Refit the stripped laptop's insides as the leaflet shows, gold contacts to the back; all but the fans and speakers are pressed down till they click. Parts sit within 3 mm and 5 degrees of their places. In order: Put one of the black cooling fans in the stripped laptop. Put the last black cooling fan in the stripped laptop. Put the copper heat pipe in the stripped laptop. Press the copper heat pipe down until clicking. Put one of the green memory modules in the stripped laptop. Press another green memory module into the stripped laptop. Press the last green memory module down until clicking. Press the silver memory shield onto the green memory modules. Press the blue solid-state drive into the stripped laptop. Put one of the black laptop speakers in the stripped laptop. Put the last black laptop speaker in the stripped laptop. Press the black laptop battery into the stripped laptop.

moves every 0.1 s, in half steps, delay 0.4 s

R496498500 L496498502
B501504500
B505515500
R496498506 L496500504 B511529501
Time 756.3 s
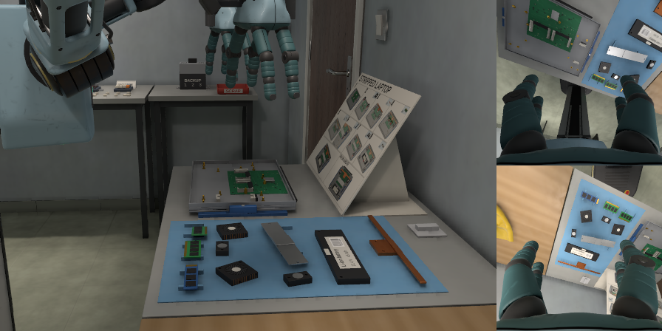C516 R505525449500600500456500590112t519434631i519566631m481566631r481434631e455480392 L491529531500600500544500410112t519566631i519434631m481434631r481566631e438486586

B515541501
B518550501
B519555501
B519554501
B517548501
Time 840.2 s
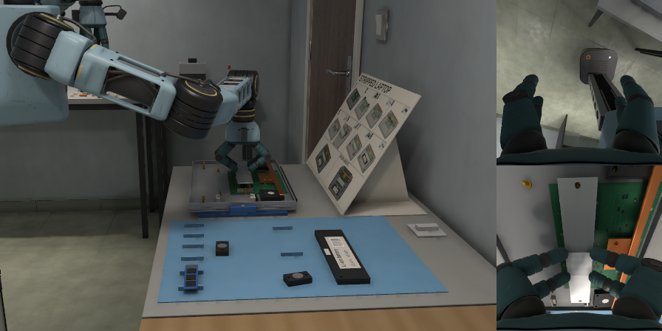C516 R497596567500600499600501507024t519480608i519520608m481520608r481480609e474542494 L399529612500600500544500410112t519566631i519434631m481434631r481566631e349501662

hold
R500500496
hold
R500500496
hold
hold
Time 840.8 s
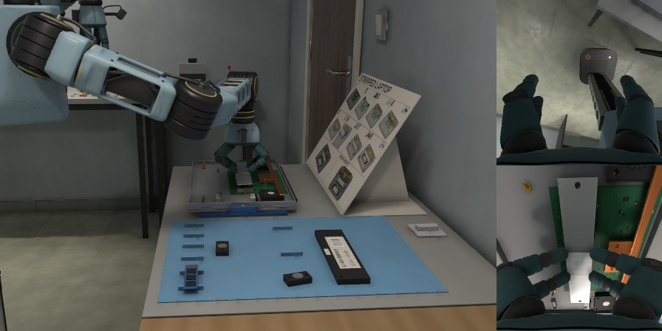C516 R497596568500600500600500507024t519480609i519520608m481520608r481480609e474542494 L399529611500600500544500410112t519566631i519434631m481434631r481566631e349501662

R499498498
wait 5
R499502498
R501506497
R501510497
R499512498
R497510499
R497510499
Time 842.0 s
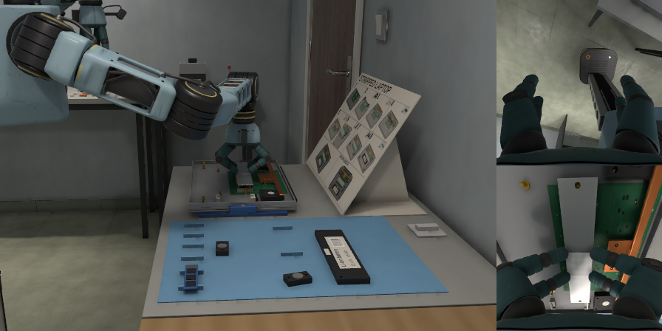C516 R498596567500600500600500507024t519480609i519520608m481520608r481480609e474542494 L399529611500600500544500410112t519566631i519434631m481434631r481566631e349501662

R499508498
R499508496
hold
Rm500497498r500503499
Rt500502499i500497499
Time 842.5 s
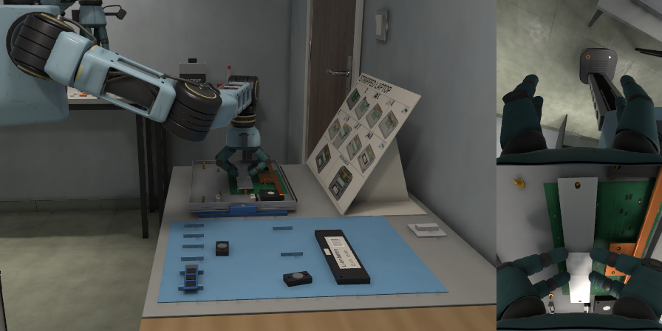C516 R498599567500600500600500507024t519480609i519520608m481520608r481480609e474543494 L399529611500600500544500410112t519566631i519434631m481434631r481566631e349501662

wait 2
R499510498
R499516498
R499522496
R500526496
R500528496
R500528496
hold
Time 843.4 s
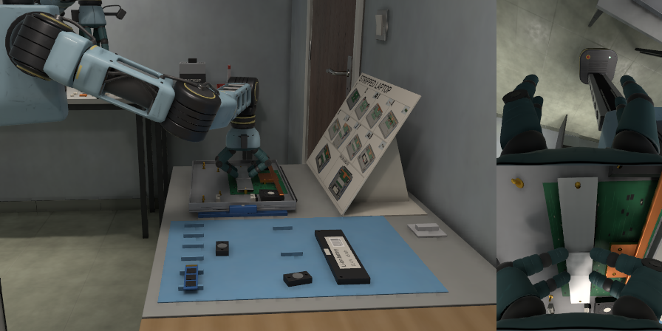C516 R498599567500600500600500507024t519480608i519520608m481521608r481480608e474543494 L398529611500600500544500410112t519566631i519434631m481434631r481566631e349501662

R500524496
R500512496
R500502496
R500498496
hold
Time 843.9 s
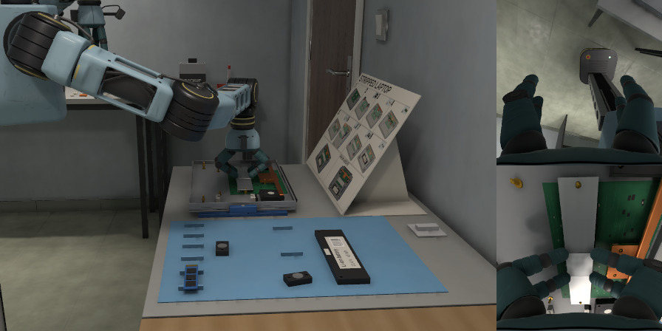C516 R498600567500600501600500507024t519480607i519521607m481521607r481480607e474543495 L398529611500600500544500410112t519566631i519434631m481434631r481566631e349501662

hold
hold
hold
R499510496
R499518496
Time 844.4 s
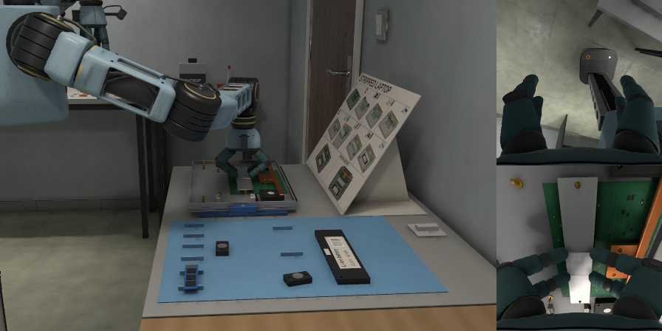C516 R498600567500600500600500507024t519480608i519520608m481520608r481480608e474543494 L399529612500600500544500410112t519566631i519434631m481434631r481566631e349501662

R499524496
R500530496
R500532496
R500534496
hold
R500530496
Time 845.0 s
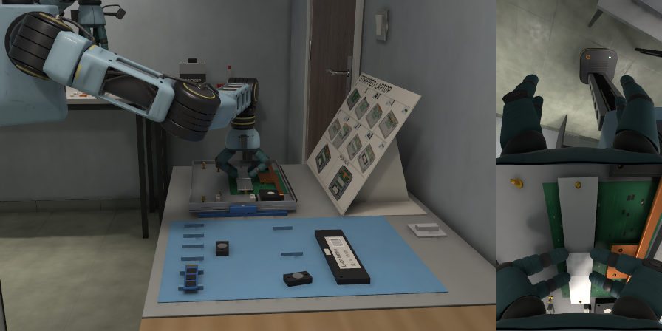C516 R498600567500600500600500507024t519480608i519521608m481521607r481481607e474543495 L398529611500600500544500410112t519566631i519434631m481434631r481566631e349501662

R500516496
R500502496
R500498496
hold
hold
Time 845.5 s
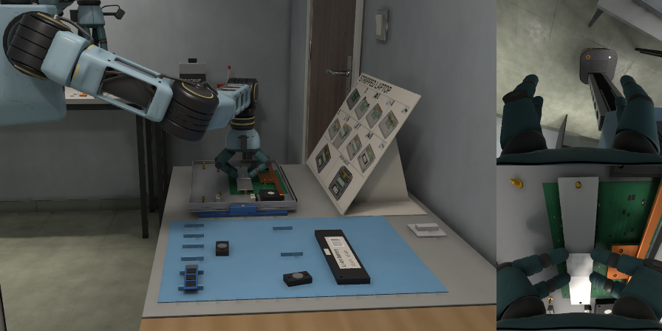C516 R498600567500600501600500507024t519480607i519521607m481521607r481481607e474543495 L398529611500600500544500410112t519566631i519434631m481434631r481566631e349501662

hold
hold
R499510496
R499520496
R500528496
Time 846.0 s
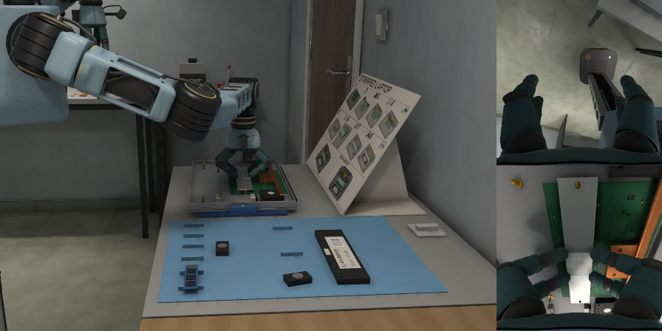C516 R498600567500600500600500507024t519480608i519520608m481520608r481480608e474543494 L399529612500600500544500410112t519566631i519434631m481434631r481566631e349501662

R500534496
R500538496
R500540496
hold
R500536496
R500520496
